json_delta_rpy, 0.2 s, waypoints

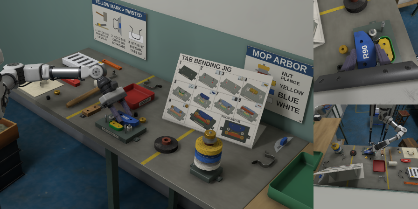R 736 -172 851, 1 -71 -71, -100 -2 0, 49. Base. Camera -287 -1276 1816, 64 57 -52, 68 -74 2

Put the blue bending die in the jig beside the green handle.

{"arm": {"position": {"x": -0.5, "y": 1.4, "z": -4.0}, "rotation": {"roll": -0.2, "pitch": -0.1, "yaw": 0.0}, "grip": 0.36}}
